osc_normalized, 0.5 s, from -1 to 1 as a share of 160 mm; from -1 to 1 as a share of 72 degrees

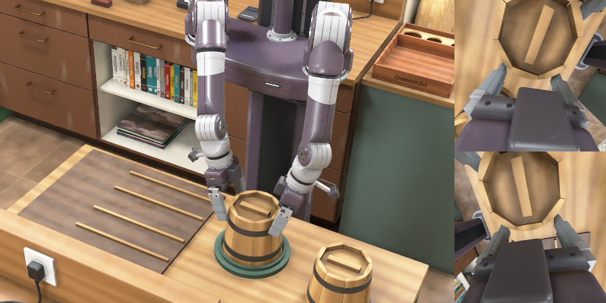R 491 129 932, 0 30 -95, 100 0 1, 94. L 478 258 932, 7 -28 -96, -98 -19 -1, 94. Base. Camera 1798 761 2149, -72 -36 -59, -47 88 3

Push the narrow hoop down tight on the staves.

[-0.005, 0.002, -0.031, 0.000, 0.000, 0.000, -1.00, 0.000, -0.008, -0.029, 0.004, 0.000, -0.003, -1.00, 0.000, 0.000, 0.000]
